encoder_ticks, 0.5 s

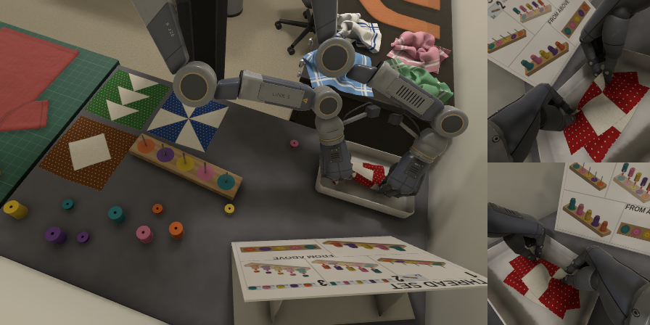R joints -27 48 -52 48 2 -60 105, 537 214 35, 8 46 -88, 93 -36 -10, 0, tips 13 43 125, 20 53 126, 6 45 62, -11 44 55, -22 42 51. L joints 6 53 48 39 0 -83 -88, 603 300 20, -6 -1 -100, -64 77 3, 0, tips 15 -40 125, 16 -53 126, 6 -45 63, -10 -43 56, -22 -41 51. Torso joints 646. Base. Camera 754 -245 740, -43 25 -87, 37 93 9
1744,2599,1456,2594,2074,1366,3247,0,13,43,125,20,53,126,6,45,62,-11,44,55,-22,42,51,2119,2647,2589,2493,2045,1104,1041,0,15,-40,125,16,-53,126,6,-45,63,-10,-43,56,-22,-41,51,646,0,0,2048

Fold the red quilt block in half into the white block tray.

1744,2603,1458,2602,2076,1355,3245,0,16,63,118,19,34,118,6,45,62,-10,43,56,-22,42,51,2136,2631,2479,2517,2107,1083,1094,0,20,-74,107,24,-18,106,6,-45,63,-10,-43,56,-21,-41,51,646,0,0,2048
